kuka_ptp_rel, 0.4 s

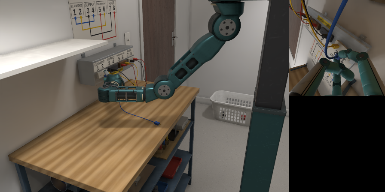R joints -22 37 54 -91 -106 1, 657 -25 205, 72 -69 3, 69 72 3, 20, tips 0 29 105, 12 7 148, -11 6 149. Torso joints 697. Base. Camera -57 1010 603, 40 -83 -39, -90 -43 -4

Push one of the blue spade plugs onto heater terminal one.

PTP_REL {A1 0.20, A2 0.12, A3 -0.01, A4 -0.21, A5 0.58, A6 -0.76}
GRIP(5.3)
